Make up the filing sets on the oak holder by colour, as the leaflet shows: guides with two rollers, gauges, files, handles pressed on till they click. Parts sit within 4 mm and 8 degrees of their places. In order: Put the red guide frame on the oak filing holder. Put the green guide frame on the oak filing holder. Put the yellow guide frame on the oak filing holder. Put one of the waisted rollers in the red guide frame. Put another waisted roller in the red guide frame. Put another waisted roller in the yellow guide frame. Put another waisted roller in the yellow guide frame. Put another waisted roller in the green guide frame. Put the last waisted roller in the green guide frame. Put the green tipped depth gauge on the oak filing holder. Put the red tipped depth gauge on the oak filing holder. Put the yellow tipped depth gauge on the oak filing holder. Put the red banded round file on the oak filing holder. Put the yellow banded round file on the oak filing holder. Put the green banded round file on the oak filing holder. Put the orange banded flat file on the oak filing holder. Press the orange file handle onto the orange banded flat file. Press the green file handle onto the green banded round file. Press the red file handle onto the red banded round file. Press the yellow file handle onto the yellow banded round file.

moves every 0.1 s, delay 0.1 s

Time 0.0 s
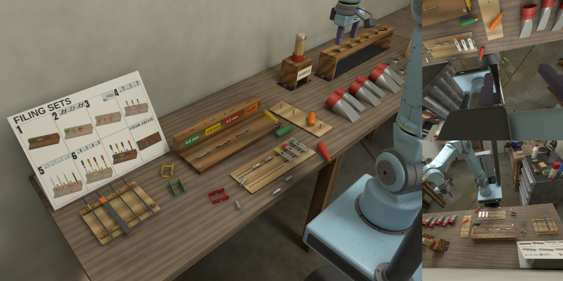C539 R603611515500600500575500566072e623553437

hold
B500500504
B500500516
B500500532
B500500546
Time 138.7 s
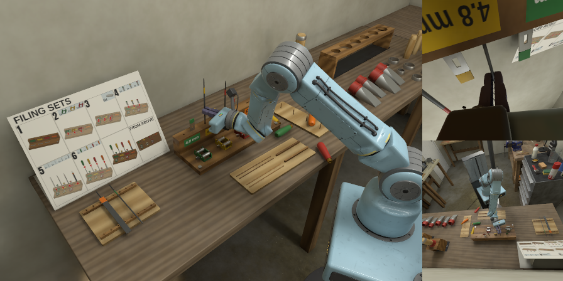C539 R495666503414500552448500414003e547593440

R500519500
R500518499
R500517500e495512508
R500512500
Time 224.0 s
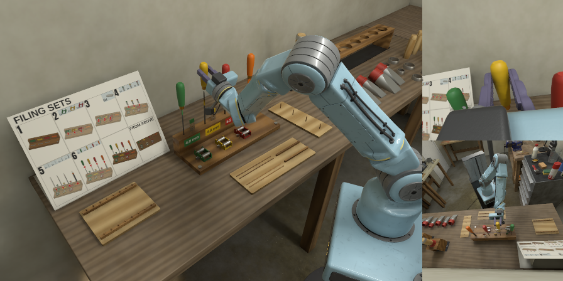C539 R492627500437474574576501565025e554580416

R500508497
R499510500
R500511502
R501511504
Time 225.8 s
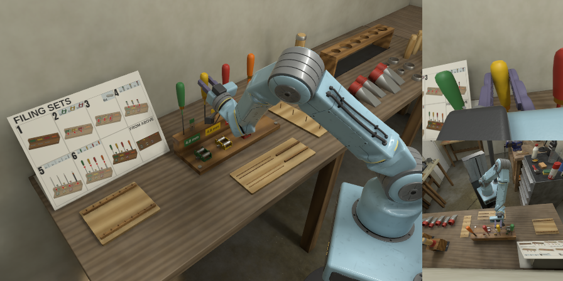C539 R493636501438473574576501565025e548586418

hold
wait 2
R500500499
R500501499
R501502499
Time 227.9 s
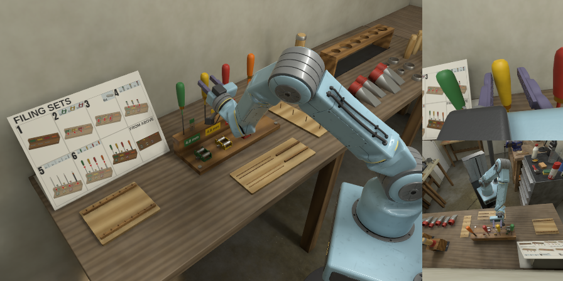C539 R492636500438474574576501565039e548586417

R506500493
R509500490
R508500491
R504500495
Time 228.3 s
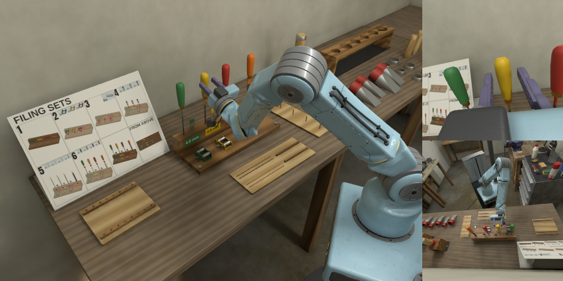C539 R494636497438474574576501565039e549585415

hold
hold
R505499494
R511498487
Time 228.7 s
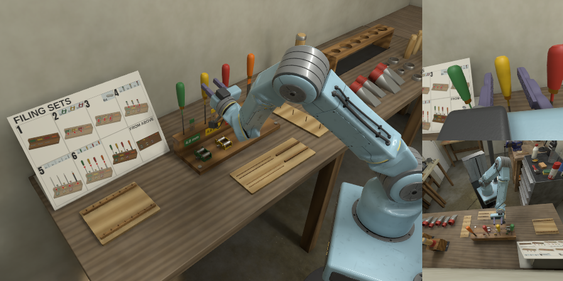C539 R495636495438474574576501565039e549584415

R518496479
R522495475
R521495475
R517496479
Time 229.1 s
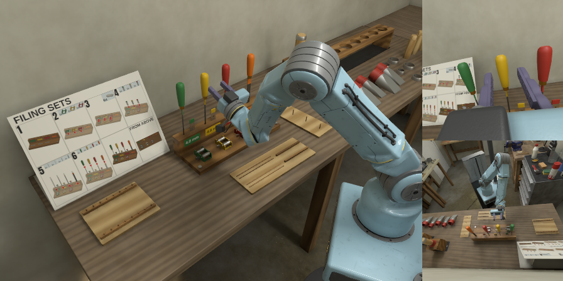C539 R503635487438474574576501565039e554580410

R512497486
R508498492
R503499496
hold
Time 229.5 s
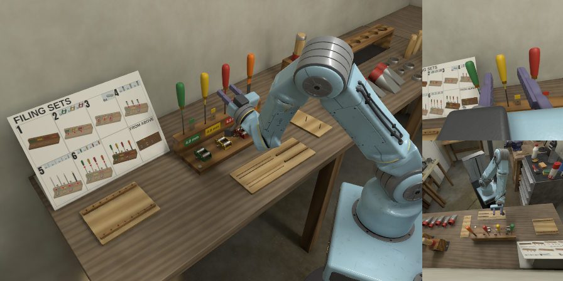C539 R508633481438474574576501565039e558576407

hold
hold
hold
hold
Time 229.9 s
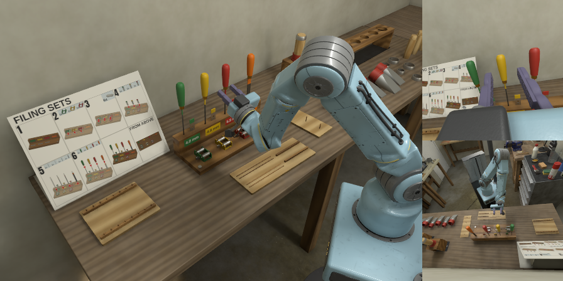C539 R508633480438474574576501565039e558576407

hold
hold
hold
hold
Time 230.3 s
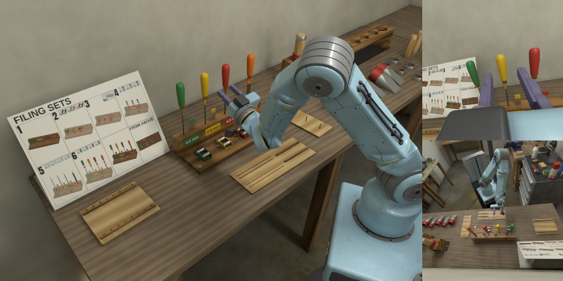C539 R508633480438474574576501565039e558576407

done
